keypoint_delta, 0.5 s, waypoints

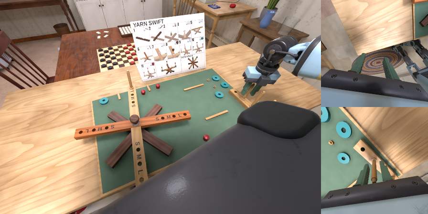R 406 434 434, 0 100 0, 99 0 -14, 30. L -459 246 8, 0 100 0, 99 0 -16, 50. Base. Head -30 51. Camera 1311, 0 78 62, 100 0 0

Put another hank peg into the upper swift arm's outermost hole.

R500511500500499500500499500 L500500500 B500500500
